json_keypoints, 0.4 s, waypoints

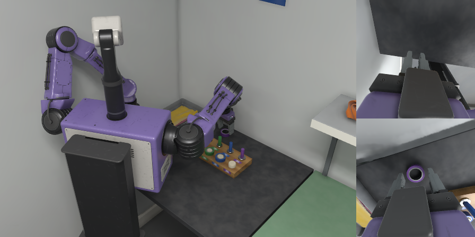R 644 -288 36, 15 -10 -98, -55 -84 0, 63. L 361 100 168, 0 0 -100, -48 -88 0, 20. Base. Camera -874 -492 1159, 79 24 -57, 28 -96 -2
{"right": {"points": [626.5, -276.0, 154.2, 666.9, -252.9, 36.1, 621.3, -322.2, 36.0]}, "left": {"points": [360.6, 100.1, 287.9, 351.2, 82.5, 167.8, 370.3, 117.8, 167.9]}, "base": [0.0, 0.0, 0.000]}

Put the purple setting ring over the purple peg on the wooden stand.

{"right": {"points": [625.0, -275.4, 134.6, 665.5, -252.2, 16.5, 619.9, -321.5, 16.4]}, "left": {"points": [360.6, 100.0, 287.8, 351.2, 82.4, 167.8, 370.3, 117.7, 167.9]}}
